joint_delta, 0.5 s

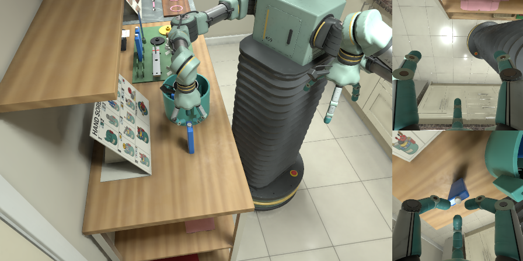R joints 89 3 -81 63 -136 121 23, 575 20 1043, 0 0 -100, -100 7 0, 30, tips 0 -23 133, 20 11 132, -20 11 133. L joints 101 73 -57 133 -127 161 -92, 276 347 1188, 0 0 -100, 1 -100 0, 142, tips 0 82 147, 71 -41 147, -71 -41 147. Torso joints 420. Base. Camera 978 598 1780, -40 -53 -75, -78 62 -3

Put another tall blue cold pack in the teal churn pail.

R499503500505500501501499t500500500i500500500m500500500 L500500499500499500500500t500500500i500500500m500500500 B500500500
